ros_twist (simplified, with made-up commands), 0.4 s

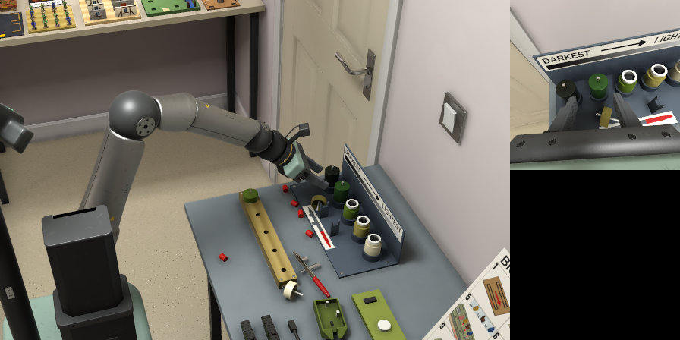R 165 -606 100, -11 -74 -66, -99 14 0, 56. Base. Camera -1084 -27 1241, 74 -24 -63, -30 -95 1

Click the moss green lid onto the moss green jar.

twist: {linear: {x: 0.055, y: 0.189, z: -0.023}, angular: {x: 0.93, y: -0.11, z: 0.15}}
gripper: {position: 0.056}
cmd_vel: {linear: {x: 0.000, y: 0.000}, angular: {z: 0.000}}
